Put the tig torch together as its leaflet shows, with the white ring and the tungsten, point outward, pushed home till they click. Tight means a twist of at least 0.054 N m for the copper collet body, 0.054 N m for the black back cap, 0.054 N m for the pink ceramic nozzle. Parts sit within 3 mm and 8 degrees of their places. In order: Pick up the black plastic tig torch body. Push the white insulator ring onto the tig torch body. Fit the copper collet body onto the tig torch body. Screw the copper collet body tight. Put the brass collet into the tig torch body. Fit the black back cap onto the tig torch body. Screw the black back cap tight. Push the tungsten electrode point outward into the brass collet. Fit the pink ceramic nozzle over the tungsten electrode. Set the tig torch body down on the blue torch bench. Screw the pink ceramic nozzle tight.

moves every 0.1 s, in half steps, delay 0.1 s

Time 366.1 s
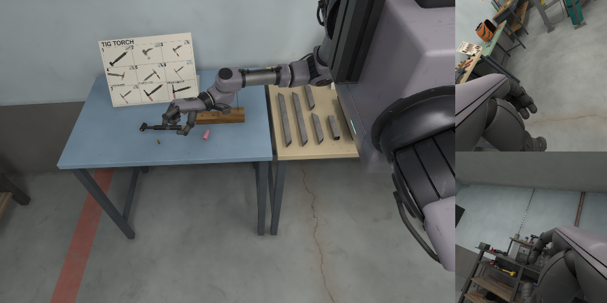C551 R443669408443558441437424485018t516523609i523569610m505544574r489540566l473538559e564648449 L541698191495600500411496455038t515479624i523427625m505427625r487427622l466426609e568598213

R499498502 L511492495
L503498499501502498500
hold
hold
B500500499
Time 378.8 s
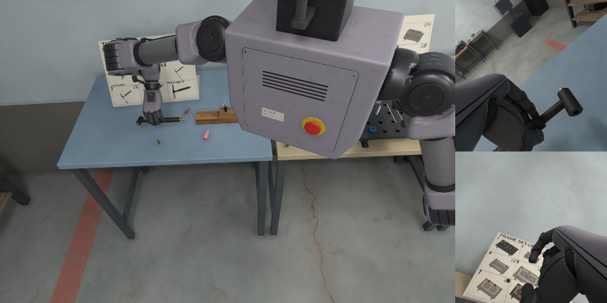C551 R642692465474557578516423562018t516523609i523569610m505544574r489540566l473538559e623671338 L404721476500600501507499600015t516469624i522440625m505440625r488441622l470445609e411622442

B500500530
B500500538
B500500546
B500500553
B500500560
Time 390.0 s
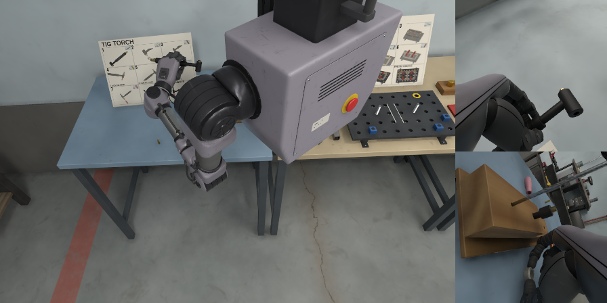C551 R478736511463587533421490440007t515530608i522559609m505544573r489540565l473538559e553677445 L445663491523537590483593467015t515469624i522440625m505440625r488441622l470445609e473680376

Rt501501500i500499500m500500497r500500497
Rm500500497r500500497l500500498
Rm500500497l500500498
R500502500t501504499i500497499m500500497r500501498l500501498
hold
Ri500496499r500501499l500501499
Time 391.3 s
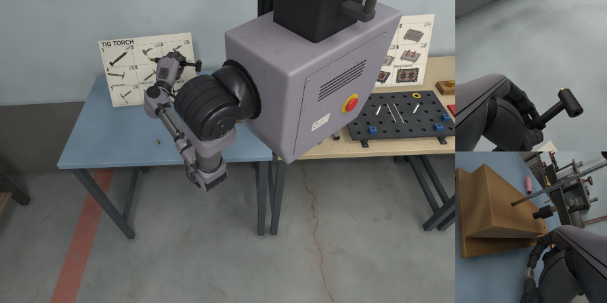C551 R478736511463587533421490440006t515530608i522558609m505545564r488543557l472540552e553677445 L445663491523537590483593467015t515469624i522440625m505440625r488441622l470445609e473680376

R500492500i499494497
R500472500
R494448498495500504500t502504499i500495498
R486434496490502508500t501502499i500497499m500500501r500499501
R480422494482504512500t501503499m500500502r500499502l500499501
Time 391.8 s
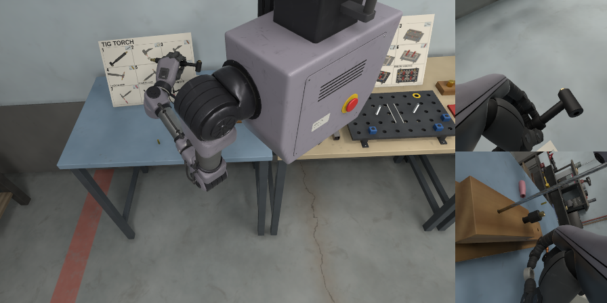C551 R478730510462587532421488440006t515530608i522558609m505545563r488543556l472540551e553677444 L445663491523537590483593467015t515469624i522440625m505440625r488441622l470445609e473680376

R474410488476504518500t501504498i500496498
R473396490475502520500t501505498
R478388493477500521500t501506498i499495497m500500499r500500499l500501500
R484384499483498522500i499494497r500501498l500501499
R491384503490498519500t501507498
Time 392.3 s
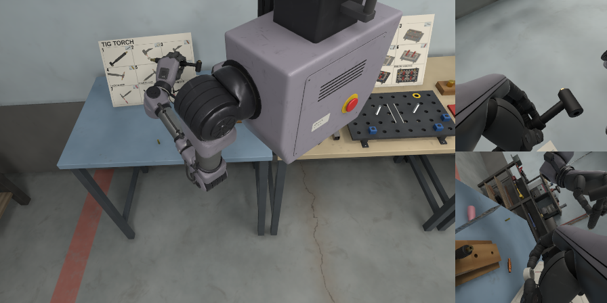C551 R471704507450585517423465447007t515530608i522558610m505545564r488542558l472539552e554677447 L444663491523537590483593467015t515469624i522440625m505440625r488441622l470445609e473680376

R495382504492496519500m500500499
R497380501497492519500
R495384489499488516500
R489392473500482514500
R483402460502478511500
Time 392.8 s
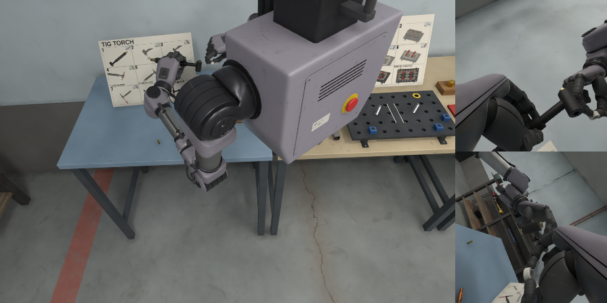C551 R469671506435576509433450445006t515530608i522558609m505545563r488543556l472540551e556674455 L445663492523537590483593467015t515469624i522440625m505440625r488441622l470445609e473680376

R479422452506474506500
R476446453505474503500
R477472459503478502500
R481500471503486499500
R486518481t502504499i499495498
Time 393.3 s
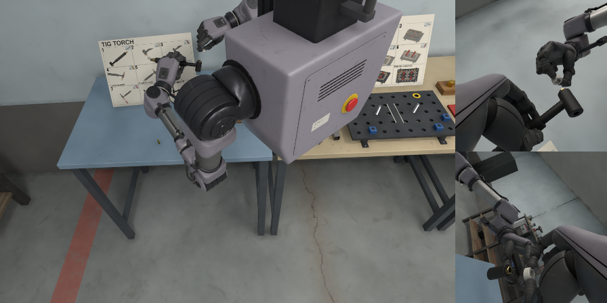C551 R463652494430572497450449430006t515530608i522558609m505545563r488543556l472540551e546670458 L444663491523537590483593467015t515469624i522440625m505440625r488441622l470445609e473680376

R492520490t502502499i500497499m500500501r500499501
Rm500500502r500499502l500499501
Rm500499503l500499502
Rt501504499r500499502
R500500500
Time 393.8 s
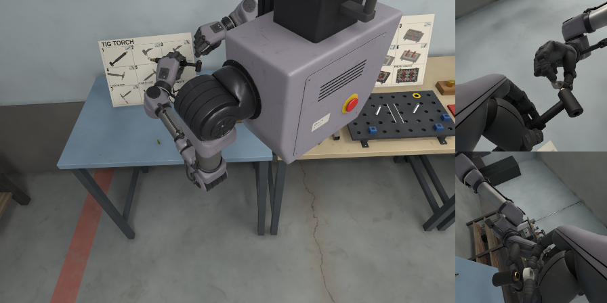C551 R461655491431572496452449428007t516529608i522558610m505545565r488542558l472539552e543670454 L445663491523537590483593467015t515469624i522440625m505440625r488441622l470445609e473680376

R500504500501500503500
R499510497500502507500
R501514496497502508500
R501512496496502509500
R500508500497500508500
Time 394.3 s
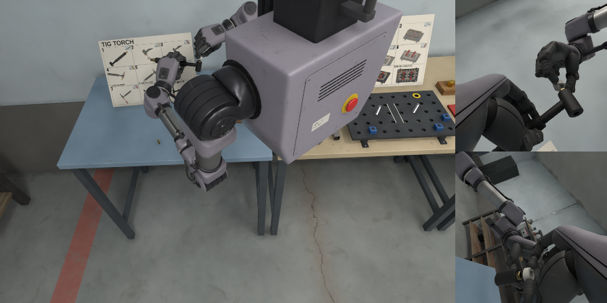C551 R461657491428569496453447429007t516530609i522559610m505544566r488541559l472539553e545671453 L445663491523537590483593467015t515469624i522440625m505440625r488441622l470445609e473680376

R500506500497500505500
R498504499 Lt506461481
R498506499
R498504499
R497500498
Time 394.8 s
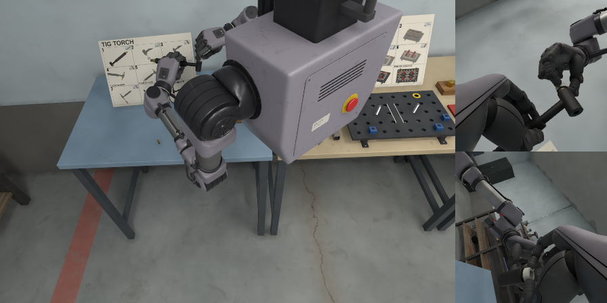C551 R461659490425566495455444431007t516530609i522559610m505544566r488541559l472539553e547673452 L445663491523537590483593467015t516469624i522440625m505440625r488441621l470445609e473680376

hold
R498500496
R498500496
R496500499
R496500502501500498500
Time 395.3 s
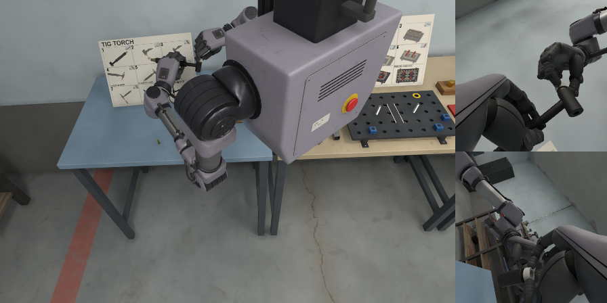C551 R460659490425566495455444431007t516530609i522558610m505544566r488541559l472539553e547673451 L445663491523537590483593467015t516470624i522440625m505440625r488441622l470445609e473680376

R500500500503500495500
R501500498507500493500
R498500499508500491500
R497500501507500493500
R500502500505500496500
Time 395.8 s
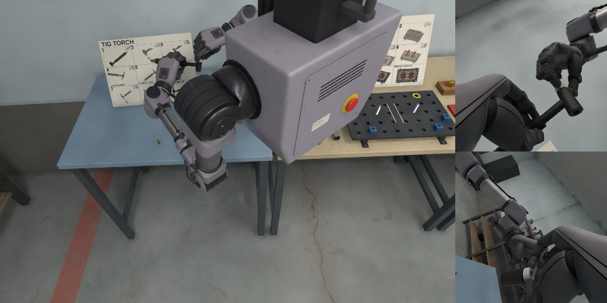C551 R460659490429570498452449428007t516530609i522559610m505544566r488541559l472539553e544672451 L445663491523537590483593467014t516470624i522440625m505441625r488442621l470445609e473680376

R500502500502500497500
R500502500
hold
R500502500
hold
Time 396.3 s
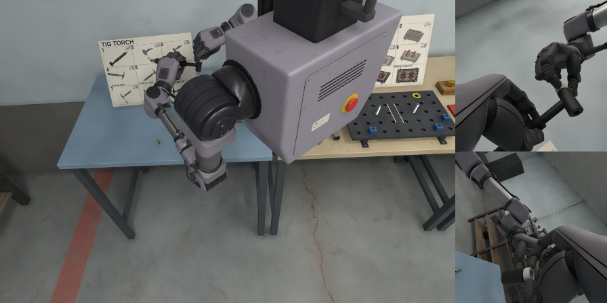C551 R460659490430572499451452427007t516530609i522559610m505544566r488541559l472539553e542671450 L445663491523537590483593467014t516470624i522440625m505441625r488442621l470445609e473680376

hold
hold
Lt504461480m500511495r500505498
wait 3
Rt500502499i500498499
R499502502t500499500i500499500
R501502503i500501500
hold
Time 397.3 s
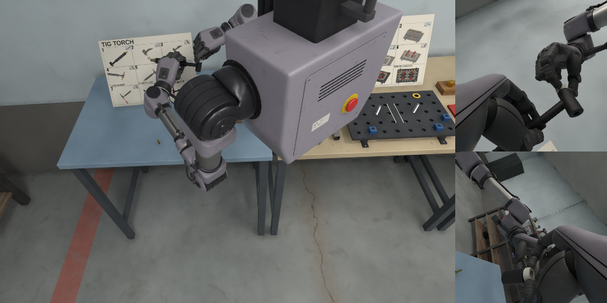C551 R460660490430572499451452427007t515529608i522559610m505544566r488541559l472539553e542671450 L445663491523537590483593467015t516470624i522440625m505441625r488442621l470445609e473680376

Rt500499500i500502500
hold
Rt500495500i500506500
Rt500492501i501509500m500500504r500499503l500499503
R504498501t500492501i501510500m500500506r500499505l500499504
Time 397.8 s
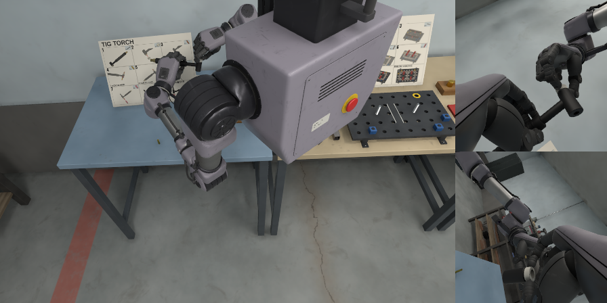C551 R460660490430572499451452427011t515527609i522562610m505544566r488541559l472539553e542671451 L445663491523537590483593467014t516470624i522440625m505440625r488442621l470445609e473680376

R507492500t500497500m500500506r500499506l500499504
R516484501m500500504l500499503
R523476501
R531468501m500500502r500500501l500500502
R531468501m500500501l500500501
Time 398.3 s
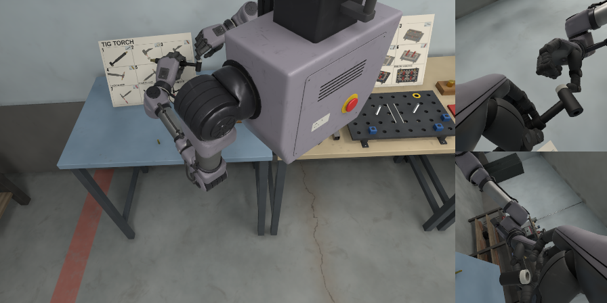C551 R464657490430572499451452427022t515521609i523572610m505544573r489540565l473538558e545672452 L445663491523537590483593467014t516470624i522440625m505440625r488442621l470445609e473680376

R519480500
R506494499t500501500
hold
hold
hold
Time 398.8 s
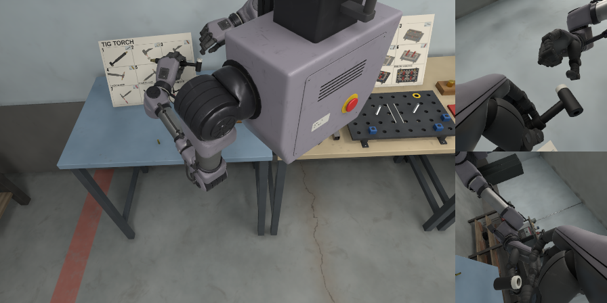C551 R468652490430572499451452427021t515521609i523572610m505544574r489540566l473538559e549672455 L445663491523537590483593467014t516470624i522440625m505440625r488442621l470445609e473680376

Rt500498503i500503505
Rt500490511i501513513
Rt500477515i502525515
Rt500472511i502525509
Rt500477503i502518501
hold
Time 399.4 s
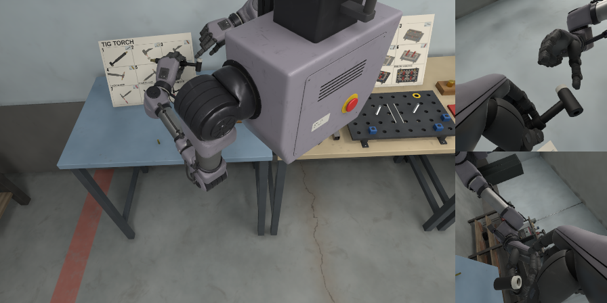C551 R468652490430572499451452427061t515495625i525600626m505544574r489540566l473538559e549672455 L445663491523537590483593467014t516470624i522440625m505440625r488442621l470445609e473680376

hold
hold
R498514499489504502500t500506501i500498500 L502508494498500496500
R494528498473508504500t500510501i500495501 L505518489495500489500
R495542497461510505500t500512501i499492501 L508526484494500487500
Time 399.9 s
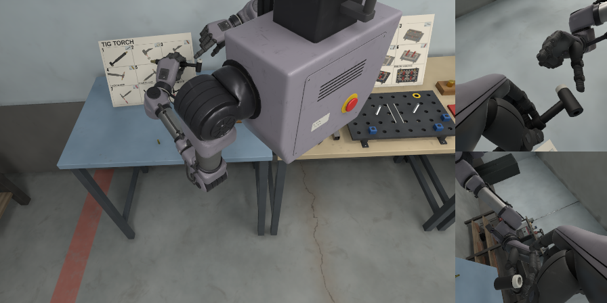C551 R467654490430571496450447431067t515492624i526603625m505544574r489540566l473538559e550672455 L445664491524537590485593466014t516470624i522440625m505440625r488442621l470445609e473680375

R495548497454514508500t500511500i499491500 L505530484493498486500
R497548493447518511500t500506500i499490500 L498532492490498482500
R498548489441520514500t500506500i499490500 L494534498489498476500
R500544486437522516500t500506500i500498500 L487536508490498472500
R503538485433526518500t500511500i500495500m500500499r500500499l500500499 L484538513489498469500
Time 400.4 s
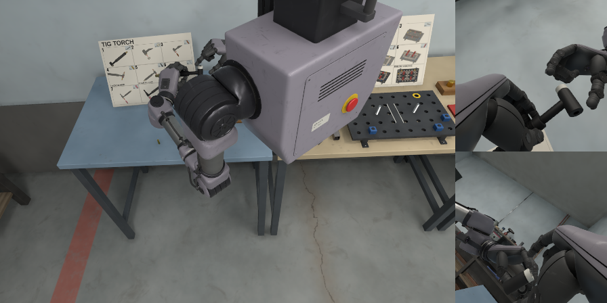C551 R466666487421556475450418474045t515505624i524588626m505544574r489540566l473538559e561678447 L445673488530540587503591458014t516470624i522440625m505440625r488442621l470445609e476681371

R509532494436528518500t500502500i500498500m500500501r500500501l500500501 L486534514490498472500
R514528504439528517500t500501500m500500501l500500501 L490530512492498473500
R519522518444526516500t500496500i500498500r500500501 L496524509495500475500
R519514529452524514500 L499520504496500481500
R511512531460520510500l500500499 L502514504497500483500
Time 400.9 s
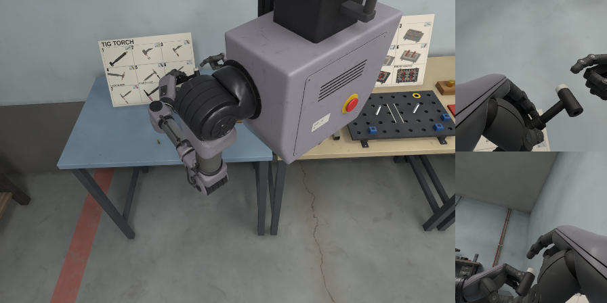C551 R469673488407526473465413536040t515509624i524585626m505544575r489540566l473538560e573682434 L443682491540537584526583451014t516470624i522440625m505440625r488442621l470445609e473680373

R497512522471514507500 L504512501498502484500t503461481r500505498
R482508510485508505500 L503508499499502487500
R475506498 L503506499498502492500
R483502496
R494500498
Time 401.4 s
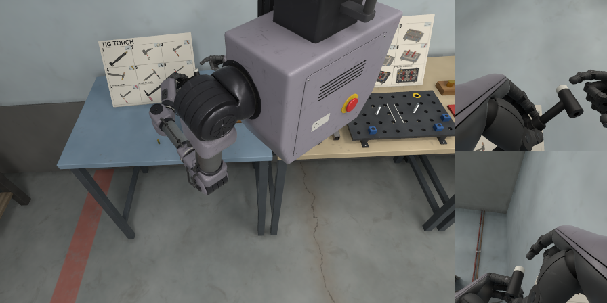C551 R466675492404517477473420554041t515508624i524584626m505544575r489540566l473538559e572682431 L444684491545534583535579449015t515470624i522440625m505440625r488441622l470445609e474680373

R500500500500500500500 L500500500500500500500
hold
R500500500
hold
R494500498
R488502497
R482504495
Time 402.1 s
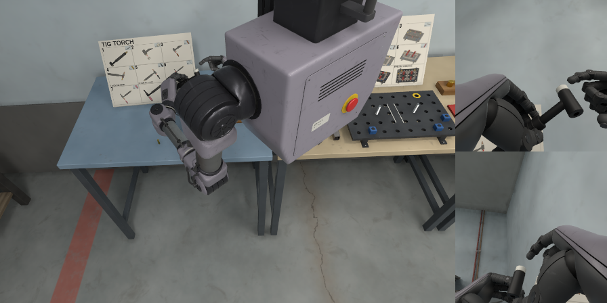C551 R466675492404517477473420554041t515508624i524584626m505544575r489540566l473538559e570682430 L444684492545534583535579449015t515470624i522440625m505440625r488441622l470445609e474680373

R477504495
R479504496
R483504496
R488504497
R489502498500502500500
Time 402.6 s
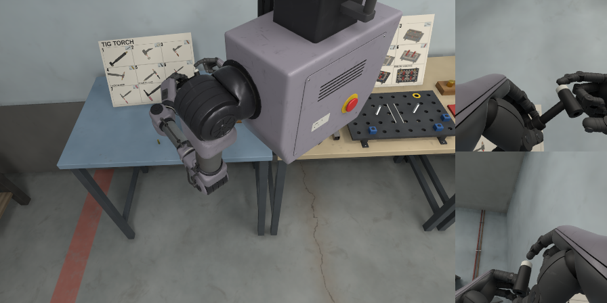C551 R460676490404517477473420554041t515508624i524584626m505544575r489540566l473538559e565682429 L444684492545534583535579449015t515470624i522440625m505440625r488441622l470445609e474680373

hold
hold
R500500500 Lt505461481r500505498
hold
Rt500501500i500498500
Rt500504500i500495500
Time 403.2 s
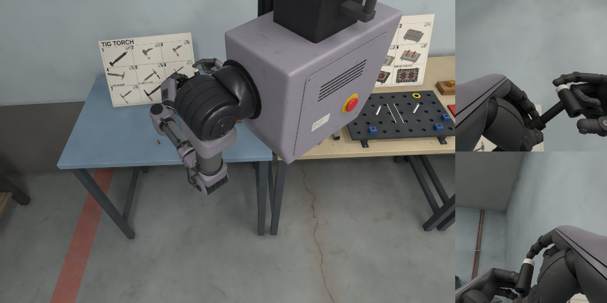C551 R459676490404517478473420554041t515508624i524584626m505544575r489540566l473538559e564682428 L444684491545534583535579449015t515470624i522440625m505440625r488441621l470445609e474680373

hold
Ri500495500
Rt500503500i500495500
Ri500495500
Rt500503500i500495500
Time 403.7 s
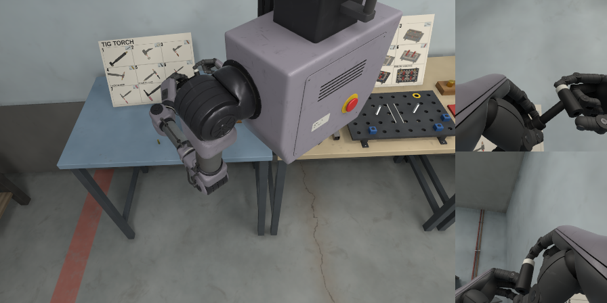C551 R459676490404517478473420554032t515513624i523577626m505544575r489540566l473538559e564682428 L444684491545534583535579449015t515470624i522440625m505440625r488441621l470445609e474680373

Rt500504500i500495500
Rt500504500i500495500
Rt500504500i500501500
Rt500504500i500501500
Ri500493499m500500499r500500499
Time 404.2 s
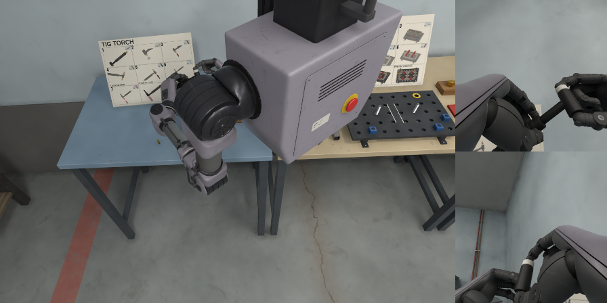C551 R459676490404517478473420554027t515517624i523574626m505544575r489540566l473538559e564682428 L444684491545534583535579449014t515470624i522440625m505440625r488441621l470445609e474680373

Rt500514497i498480495m500500497r500500497l500500498
Rt502527493i498469489
Rt503536488i497465485m500500497r500500497l500500497
Ri497468486m500500497r500500497
Rt504536488i497467486m500500497r500500497l500500498
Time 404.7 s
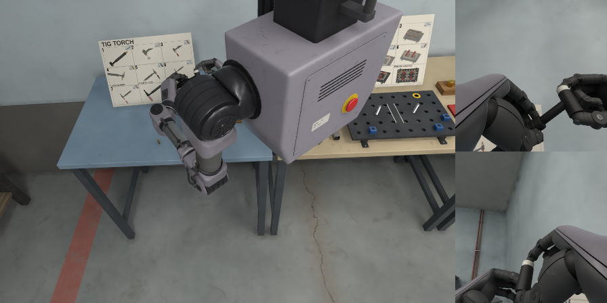C551 R459676490404517478473420554021t514520624i522568625m505544571r489540563l473538557e564682428 L444684492545534583535579449015t515470624i522440625m505440625r488441621l470445609e474680373

Rm500500497r500500497l500500498
Rt505535488m500500497r500500497l500500498
hold
Rm500500497r500501497l500501498
Rt504527493i498474491r500501499
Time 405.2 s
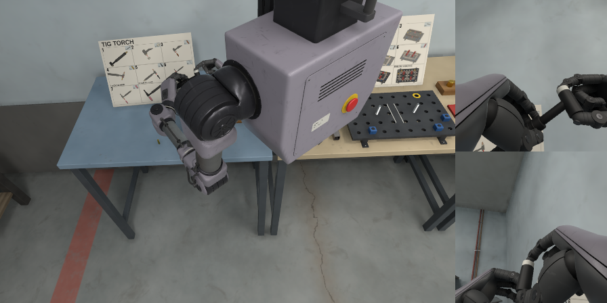C551 R459676490404517478473420554021t514520624i522569625m505544567r489540558l473538554e564682428 L444684492545533583535579449015t515470624i522440625m505440625r488441621l470445609e474680373

Rt501509499i499491498m500500501r500500501l500499500
Rt500499500i500501500l500499501
hold
hold
Rt499500500i500501500
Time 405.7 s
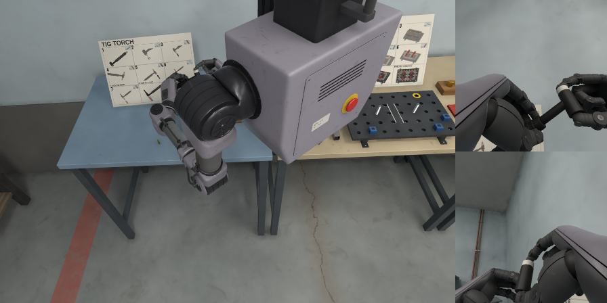C551 R459676490404517478473420554025t514518624i523571625m505544567r489540559l473537554e564682428 L444684491545534583535579449015t515470624i522440625m505440625r488441621l470445609e474680373

Rt499498499i500502500
Rt500494499i501507500m500500502r500500502l500500502
Rt501491500i501512501m500500504r500500504l500500504
Rt501491500i501514500m500500505r500500505l500500504
Rt501495501i501508500m500500504r500500504l500500503 Lt506461480i498522490r500504498
Rm500500503r500500503l500500502
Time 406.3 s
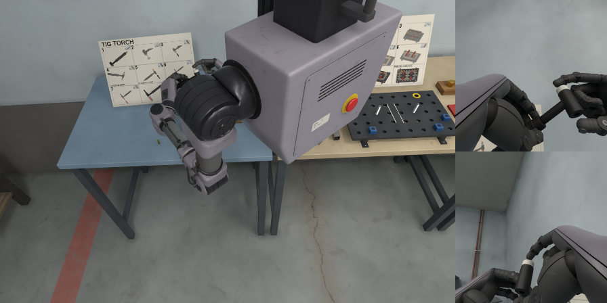C551 R459676490404517478473420554041t515508624i524585625m505544572r489540563l473537558e564682428 L444684491545534583535579449015t515470624i522440625m505440625r488441621l470445609e474680373

hold
Ri500499500
Rr500500501
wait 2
Lr499503499
hold
R506500502
R512498503
R523496505
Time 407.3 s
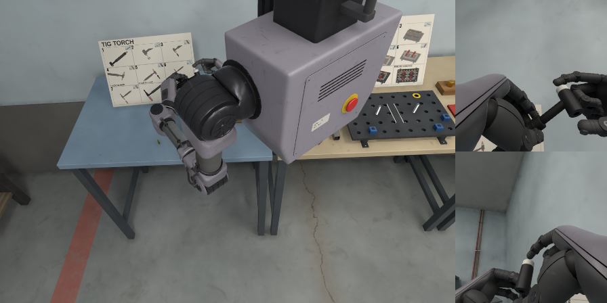C551 R459676490404517478473420554042t515507625i524585625m505544574r489540566l473537559e564682429 L444684491545534583535579449014t516470624i522440625m505440625r488441621l470445609e474680373

R533494508
R537494510
R533494508
R518496505
R506498502
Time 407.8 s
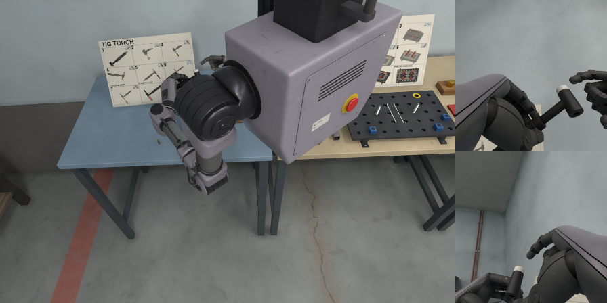C551 R468675492404517478473420554042t515507625i524585625m505544574r489540566l473537559e573682430 L444684492545534583535579449014t516470624i522440625m505440625r488441621l470445609e474680373

hold
hold
L500498500
R500490500e501490503 L500488500e500490500
R500474500e501472503 L500474500e500474500
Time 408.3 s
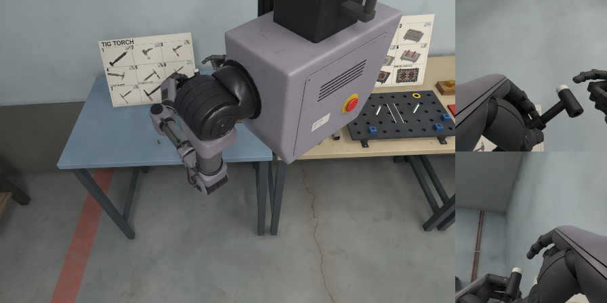C551 R469674492404517478473420554042t515507625i524585625m505544574r489540566l473537559e574682431 L444684491545534583535579449014t516470624i522440625m505440625r488441621l470445609e474680373

R500460500e499460502 L500460500e500460500
R500456500e499456502 L500456500e500456500
R500460500e499458502 L500460500e500458500
R500474500e499470502 L500474500e499470502
hold
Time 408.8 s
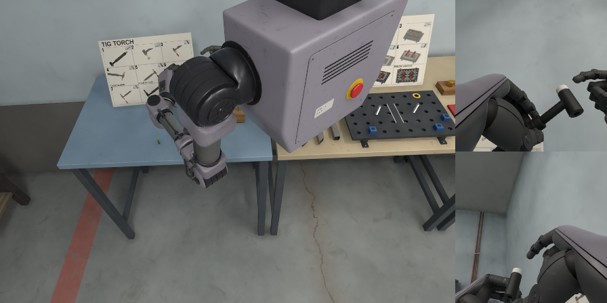C551 R469664492404517478473420554042t515507625i524585625m505544574r489540566l473537559e574673431 L444674491545534583535579449014t516470624i522440625m505440625r488441621l470445609e474671373

hold
hold
hold
hold
B500500502
B500500506
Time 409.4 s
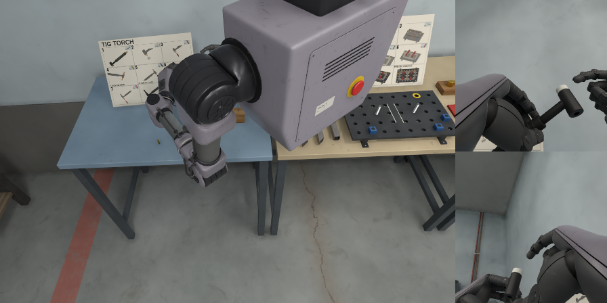C551 R469663492404517478473420554042t515507625i524585625m505544574r489540566l473537559e574671431 L444673491545534583535579449014t516470624i522440625m505440625r488441621l470445609e474669373

B500500512
B500500519
B500500527
B500500534
B500500541
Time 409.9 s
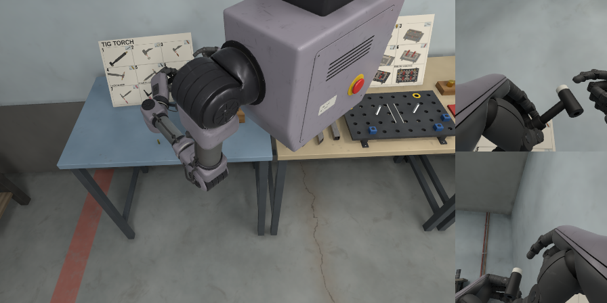C551 R461663487406517471469420552042t515507625i524585625m505544574r489540566l473537559e571671433 L436673485539534586538579452014t516470624i522440625m505440625r488441621l470445609e474669370

B500500547
B500500554
B500500559
B500500564
Lr499503499 B500500568
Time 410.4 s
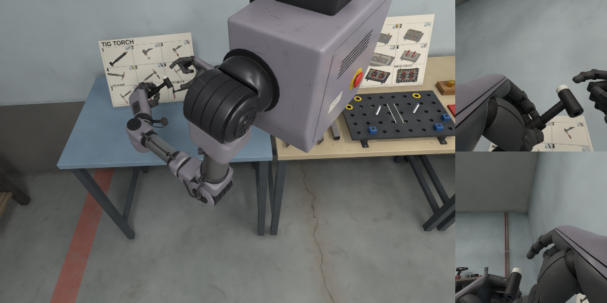C551 R441663471413517453460420545042t515507625i524585625m505544574r489540566l473537559e560671439 L417673463521534592547579460014t516470624i522440625m505440625r488441621l470445609e477669358

B500500573
B500500577
R500500500 B500500579
B500500580
B500500580
